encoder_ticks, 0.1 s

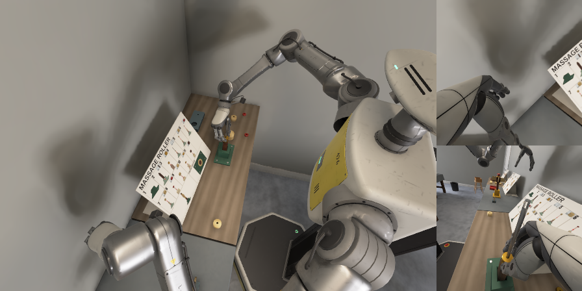R joints 68 66 -104 90 -32 43 109, 512 -221 150, -36 9 -93, 28 96 -1, 19, tips 15 32 134, 26 67 135, 7 67 135, -11 47 60. L joints 23 53 -2 126 47 -97 36, 581 397 340, 0 0 -100, -100 0 0, 104, tips 9 10 133, 25 -112 135, 7 -113 135, -11 -113 131. Torso joints 842. Base. Camera 304 431 982, 21 -56 -80, -92 -40 4
2822,2797,864,3068,1681,2536,3285,19,15,32,134,26,67,135,7,67,135,-11,47,60,2304,2653,2022,3487,2587,939,2452,104,9,10,133,25,-112,135,7,-113,135,-11,-113,131,842,0,0,2048

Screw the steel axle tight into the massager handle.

2804,2886,824,3228,1688,2213,3501,4,16,45,131,25,62,134,7,61,133,-11,46,60,2305,2652,2021,3485,2586,940,2452,104,9,10,133,25,-112,135,7,-113,135,-11,-113,131,842,0,0,2048
